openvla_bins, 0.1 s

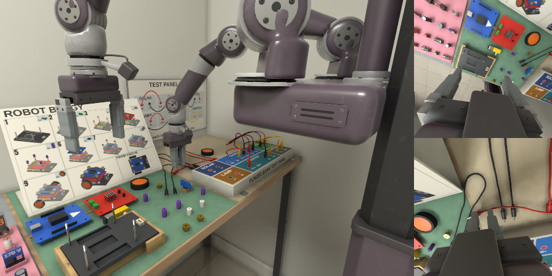R -109 94 844, 0 96 27, 73 -19 66, 22. L -222 0 454, -1 96 28, 47 -24 85, 94. Base. Camera 358, 1 -96 -27

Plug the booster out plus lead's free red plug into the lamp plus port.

127 129 128 128 101 120 59 128 128 128 128 128 128 255 128 128 128
